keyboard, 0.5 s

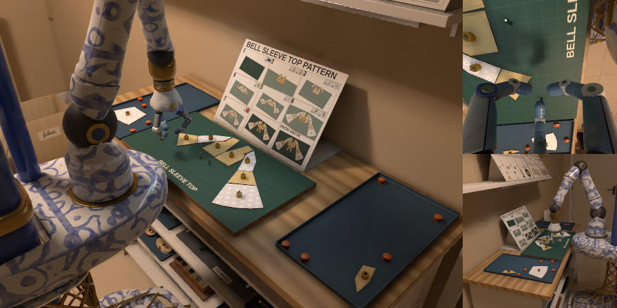R -187 623 1058, 1 100 0, -100 1 -6, 27, tips 0 -21 133, 18 10 133, -19 11 132. Base. Camera 693, 0 55 83, 100 0 0

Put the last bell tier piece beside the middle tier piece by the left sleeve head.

> x1 B -1 69 -0.2
